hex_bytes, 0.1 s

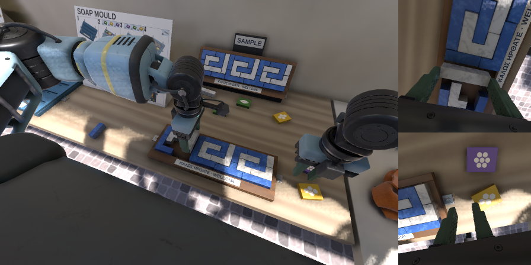R 269 393 164, 0 100 0, 94 0 -35, 25. L -25 407 288, 1 100 0, -36 0 -93, 78. Base. Head 21 53. Camera 1326, 0 80 60, 100 0 0

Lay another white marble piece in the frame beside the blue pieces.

800800800800800800C51802807825800800800610800800800800800
